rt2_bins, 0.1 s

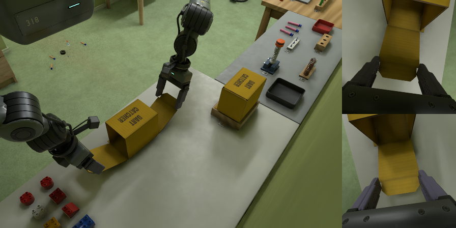R 395 -164 71, 0 34 -94, 100 1 0, 80. L 389 175 71, 1 -34 -94, -100 -2 0, 80. Base. Camera 821 -314 742, -43 50 -76, 73 68 4

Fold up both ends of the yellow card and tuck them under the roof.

0 127 136 138 122 127 128 52 128 120 137 134 128 128 52 128 128 128
